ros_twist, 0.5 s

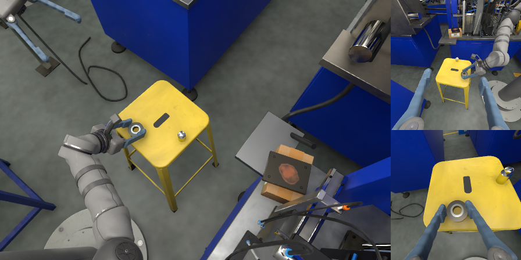R 541 122 671, 69 10 -72, 14 -99 0, 50. L 535 330 966, 26 -80 -55, -96 -18 -20, 124. Camera 434 -286 1541, 27 27 -92, 71 -71 0

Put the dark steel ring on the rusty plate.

right_twist: {linear: {x: -0.017, y: -0.008, z: 0.032}, angular: {x: 0.00, y: 0.00, z: 0.00}}
right_gripper: {position: 0.040}
left_twist: {linear: {x: 0.000, y: 0.000, z: 0.000}, angular: {x: 0.00, y: 0.00, z: 0.00}}
left_gripper: {position: 0.124}
